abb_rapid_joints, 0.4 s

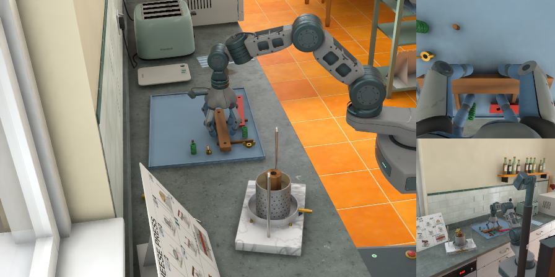R joints 18 -11 38 75 1 66 122, 684 -116 948, 1 -1 -100, -64 -77 0, 74, tips 0 -47 158, 47 0 158, 0 47 158, -46 0 158. Torso joints 596. Base. Camera 664 1515 1927, 4 -85 -53, -100 -1 -6
MoveAbsJ [18.3,-10.8,38.2,75.5,0.7,65.6,121.8], vmax, fine, tool0;
g_MoveTo 74.2;
Set_thumb [0.0,-46.5,157.6];
Set_index [46.6,0.0,157.7];
Set_middle [0.0,46.7,157.9];
Set_ring [-46.0,0.0,157.7];
Set_torso [595.8];
Set_base [0.0,0.0,0.0];

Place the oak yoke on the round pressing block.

MoveAbsJ [18.4,-10.8,38.1,75.5,0.7,65.6,121.8], vmax, fine, tool0;
g_MoveTo 45.9;
Set_thumb [0.0,-31.2,153.8];
Set_index [24.6,0.0,151.8];
Set_middle [0.0,23.7,152.0];
Set_ring [-23.3,0.0,151.8];
